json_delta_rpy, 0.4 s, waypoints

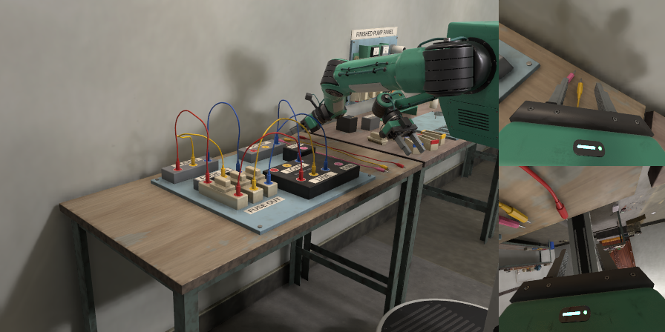R 355 -82 60, -81 10 -58, -11 -99 -1, 56. L 838 59 29, 68 46 -57, 56 -83 0, 53. Base. Camera -567 1284 558, 76 -55 -34, -58 -81 2

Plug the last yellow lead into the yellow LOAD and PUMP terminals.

{"right": {"position": {"x": -0.1, "y": 0.0, "z": 0.1}, "grip": 0.52}, "left": {"position": {"x": 2.4, "y": 2.7, "z": -29.4}, "rotation": {"roll": 0.0, "pitch": -0.1, "yaw": 0.0}, "grip": 0.24}}
